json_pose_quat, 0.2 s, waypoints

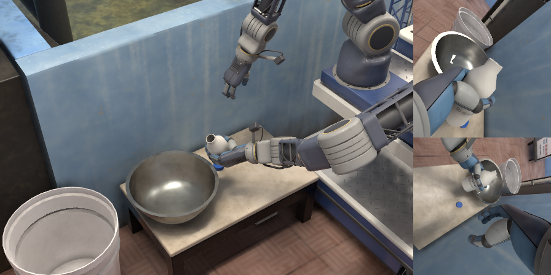R 493 -328 482, -31 -34 -89, 92 13 -37, 40, tips 13 17 105, 19 68 106, 5 69 105, -8 34 54. L 628 -259 382, 6 -100 -5, -87 -7 48, 22, tips 14 -20 102, 17 -59 104, 3 -51 105, -11 -57 102. Camera 1274 732 1433, -40 -64 -66, -84 55 -2
{"right": {"position": [0.493, -0.328, 0.482], "rotation": [0.010, -0.614, -0.753, 0.237], "gripper": 0.040, "thumb": [0.013, 0.017, 0.105], "index": [0.019, 0.068, 0.106], "middle": [0.005, 0.069, 0.105], "ring": [-0.008, 0.034, 0.054]}, "left": {"position": [0.628, -0.259, 0.382], "rotation": [0.583, 0.635, -0.350, 0.366], "gripper": 0.022, "thumb": [0.014, -0.020, 0.102], "index": [0.017, -0.059, 0.104], "middle": [0.003, -0.051, 0.105], "ring": [-0.011, -0.057, 0.102]}}

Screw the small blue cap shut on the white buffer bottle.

{"right": {"position": [0.506, -0.337, 0.462], "rotation": [0.008, -0.656, -0.734, 0.176], "gripper": 0.056, "thumb": [0.013, 0.005, 0.105], "index": [0.020, 0.073, 0.106], "middle": [0.005, 0.073, 0.105], "ring": [-0.008, 0.034, 0.056]}, "left": {"position": [0.607, -0.248, 0.379], "rotation": [0.548, 0.606, -0.400, 0.416], "gripper": 0.007, "thumb": [0.016, -0.052, 0.091], "index": [0.017, -0.041, 0.099], "middle": [0.004, -0.041, 0.100], "ring": [-0.010, -0.053, 0.101]}}
